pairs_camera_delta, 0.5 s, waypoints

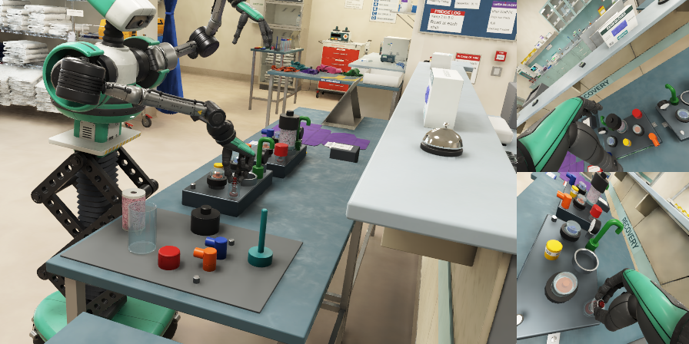R -68 16 1395, -10 95 29, 75 -12 65, 12, tips 15 32 124, 24 58 125, 6 60 125, -10 42 60, -21 40 54. L -25 -454 1700, -8 94 33, -97 -15 18, 96, tips 15 12 123, 21 -106 124, 4 -106 125, -13 -107 122, -28 -104 102. Base. Camera 575, 8 -94 -33

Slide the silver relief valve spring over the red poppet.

R: position x=+0 y=+0 z=+0 grip=+3 thumb thumb_x=+0 thumb_y=-2 thumb_z=+0 index index_x=+0 index_y=+2 index_z=+0 middle middle_x=+0 middle_y=+2 middle_z=+0 ring ring_x=+0 ring_y=-1 ring_z=+1 little little_x=+0 little_y=+0 little_z=+0 | L: position x=+1 y=+0 z=-1 rotation rx=-0.3 ry=+0.0 rz=+0.2 | base forward=+0 left=-1 turn_left=+0.0
